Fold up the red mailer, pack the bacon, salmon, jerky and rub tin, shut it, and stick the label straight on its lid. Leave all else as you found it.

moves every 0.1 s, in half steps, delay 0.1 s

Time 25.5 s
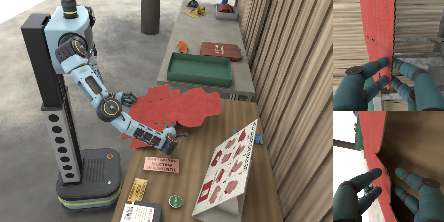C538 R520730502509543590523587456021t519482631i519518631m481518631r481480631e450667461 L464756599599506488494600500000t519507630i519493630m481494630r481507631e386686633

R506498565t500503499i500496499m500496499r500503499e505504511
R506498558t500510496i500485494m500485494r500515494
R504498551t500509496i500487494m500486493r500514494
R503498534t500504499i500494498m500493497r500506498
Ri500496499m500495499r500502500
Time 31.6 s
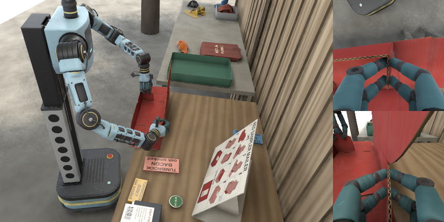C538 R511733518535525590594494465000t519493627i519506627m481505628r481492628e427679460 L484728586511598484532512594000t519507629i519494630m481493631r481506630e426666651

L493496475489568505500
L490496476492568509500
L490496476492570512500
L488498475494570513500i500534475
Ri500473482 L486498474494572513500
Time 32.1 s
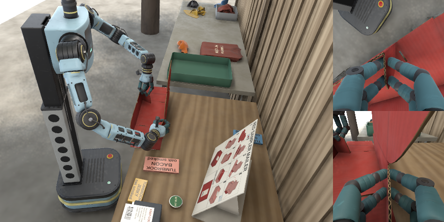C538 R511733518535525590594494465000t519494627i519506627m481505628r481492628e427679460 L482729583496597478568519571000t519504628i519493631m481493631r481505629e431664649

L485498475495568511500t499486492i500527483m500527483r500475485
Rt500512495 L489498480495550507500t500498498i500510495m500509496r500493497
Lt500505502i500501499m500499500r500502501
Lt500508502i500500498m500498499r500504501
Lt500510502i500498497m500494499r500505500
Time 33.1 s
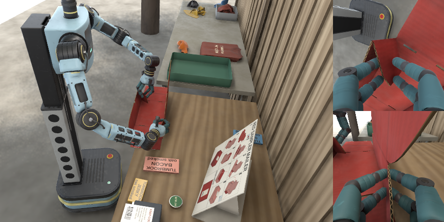C538 R511734519535526590594494466000t519493627i519506627m481505628r481492628e427679460 L480729579479596481589527538015t519515630i519483630m481484631r481517630e437663643

Li500501501
Lr500501501
Lr500499501
Lr500498500
Lr500497500
Lr500497500
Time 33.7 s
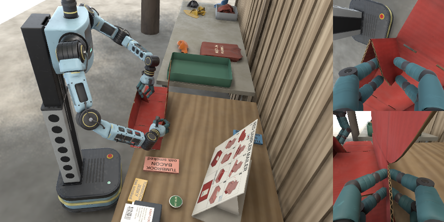C538 R511734519534526590594494466000t519493627i519506627m481505628r481492628e427679460 L480728579480596481589527537016t519516631i519483631m481484631r481520632e437663643

Lr500496500
L498500503
Lr500496499
Li500502500
Rr500533473 Li500502499
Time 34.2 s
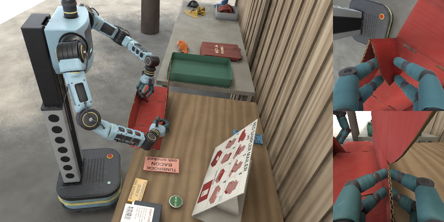C538 R511733519534526590594494466000t519493627i519506627m481505628r481492628e427679460 L480729579480596481589527537017t519516631i519483631m481484631r481518632e437663643

hold
L499500502i500503499r500497499
Lt500502500i500501499m500498500r500498498
L496476502
L492440502r500499499
L500426514497502491500t500506500i500495499m500494500r500505499
L517442531491506477500i500495499r500507499
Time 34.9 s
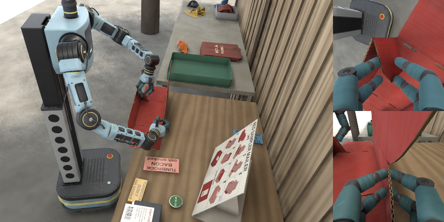C538 R511733519534526590594494466000t519493627i519506627m481505628r481492628e427679460 L479725579480596480589526538020t519518631i519482631m481482631r481517631e437662644

Rt499511495r500533472 L535464548487508467500i500495500r500506500
L545478558484508460500r500503501
L549482560483508457500
L549484560485508455500
L557488561485508455500
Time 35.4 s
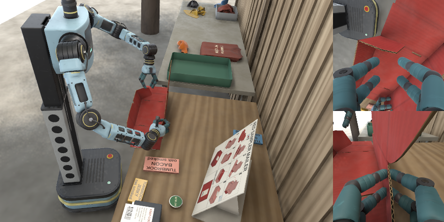C538 R511733519534526590594494466000t518493627i519506627m481505628r481492628e427679460 L487716588501596472595508532030t519523631i519477631m481477631r481523631e430658655

L568494564485508455500
L584502565485508455500
L594510567486508454500
L597518560486508457500
L593524552487506459500
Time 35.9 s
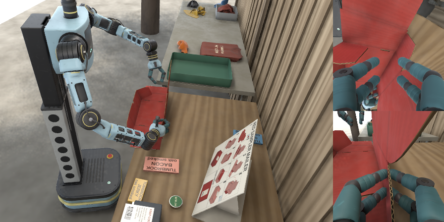C538 R511733519534526590594494466000t518493627i519506627m481505628r481492628e427679460 L503715601528587460595481526030t519523631i519477631m481477631r481523631e423655662

L572534525490504472500
L547542496t500499500r500499500
Rt500511496i500473483r500533471 L520550475t500496500i500504500m500504500r500495500
L505552467499498497500
L497552469t500496500
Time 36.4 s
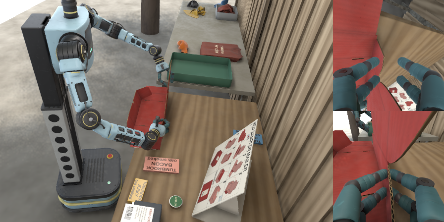C538 R511733519534526590594494466000t518493628i519506627m481505628r481492628e427679460 L518722605542578454591465524028t519522631i519478631m481477631r481522631e425660657

L495550472t500497499i500504499m500504499r500495499
L496538478t500490497i500515495m500515495r500484495
L496522488t500497499i500505499m500505499r500494498
Lt500492498i500512496m500512496r500488496
L498502499t500504502i500495503m500495503r500506503
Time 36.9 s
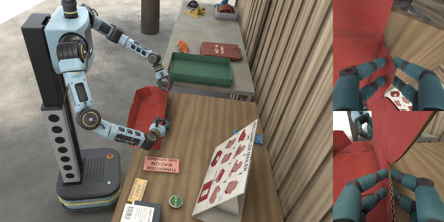C538 R511733519534525590594494466000t519493628i519506627m481505628r481492628e427679460 L518732600543578454590465525008t519513629i519489628m481488628r481510628e426664652

Lt500500502i500499503m500496503r500504503
Lt500505502i500498503m500494503r500507503
Rr500534470 Lt500502501i500502501
Li500504500r500502500
Li500504500r500501500
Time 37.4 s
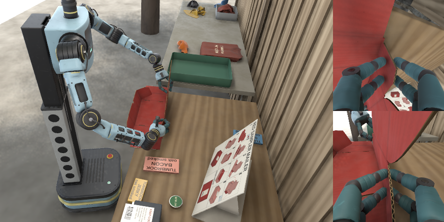C538 R511733519534525590594494466000t519493628i519506627m481505628r481492628e427679460 L518732600543578454590465525011t519516631i519489631m481484631r481514631e427665652

Li500504500m500499500
Li500504500
Lt500498499i500501499m500503499r500498499
Lt500487495i500515491m500519492r500482492
Lt500478489i500528481m500532482r500469482
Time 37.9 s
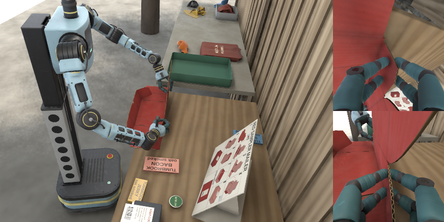C538 R511733519534525590594494466000t519494628i519506627m481505628r481492628e427679460 L518732600543578454590465525006t519516631i519493631m481484631r481515631e427665652

Lt500476487i500533475m500535477r500466477
Lm500529481r500470480
L493496500500490500500m500527482
L482496498502476504500i500530477r500470479
L475498495503462507500
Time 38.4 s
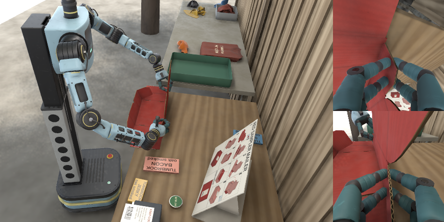C538 R511733519534525590594494466000t519493628i519506627m481505628r481492628e427679460 L518732600543578455590465526000t519511629i519497628m481494628r481508629e426665652

L470498494502456508500
L470498491500454510500
L472496488499454512500
L473496486498456513500
Rr500534469 L475496483497456515500
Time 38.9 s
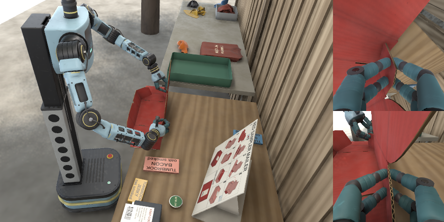C538 R511733519534525590594494466000t519493628i519506627m481505628r481492628e427679460 L512732599549582470581471552000t519510629i519497628m481494628r481507628e422667653

L476498481496456517500
L478498480495456518500
L479498478493458517500
L480498476491458516500
L483498476489458516500
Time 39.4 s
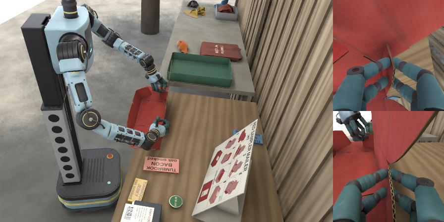C538 R511733519534526590594495466000t519494628i519506627m481505628r481492628e427679460 L508732596547586481565481574000t519510629i519497629m481494628r481507628e420671649

L485498475487458515500i500532475m500526483
L488500475485458514500
L489500473485458514500
L489500473485458514500
Rt500509496i500472482m500473480 L489500473485458514500
